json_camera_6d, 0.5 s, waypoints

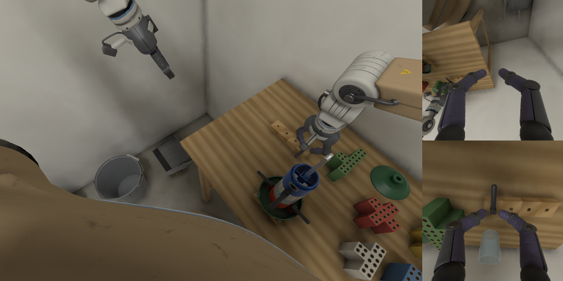R 304 17 618, 13 40 91, -63 -68 39, 21, tips 0 -19 146, 0 18 146. L -115 -190 523, 30 33 89, -45 -78 44, 21, tips 0 19 146, 0 -19 146. Base. Head 23 60. Camera 591, 0 -50 -87
{"right": {"position": [0.304, 0.017, 0.618], "rotation": [-0.770, 0.617, -0.164, -0.625, -0.677, 0.388], "gripper": 0.021, "thumb": [0.000, -0.019, 0.146], "index": [0.000, 0.018, 0.146]}, "left": {"position": [-0.115, -0.190, 0.523], "rotation": [-0.839, 0.537, 0.086, -0.452, -0.776, 0.439], "gripper": 0.021, "thumb": [0.000, 0.019, 0.146], "index": [0.000, -0.019, 0.146]}, "base": [0.000, 0.000, 0.000], "head": [0.406, 1.048]}

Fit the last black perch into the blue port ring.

{"right": {"position": [0.305, 0.020, 0.625], "rotation": [-0.770, 0.618, -0.162, -0.626, -0.679, 0.384], "gripper": 0.012, "thumb": [0.000, -0.014, 0.146], "index": [0.000, 0.014, 0.146]}, "left": {"position": [-0.116, -0.190, 0.522], "rotation": [-0.839, 0.537, 0.087, -0.452, -0.776, 0.440], "gripper": 0.021, "thumb": [0.000, 0.019, 0.146], "index": [0.000, -0.019, 0.146]}, "base": [0.000, 0.000, 0.001], "head": [0.406, 1.047]}
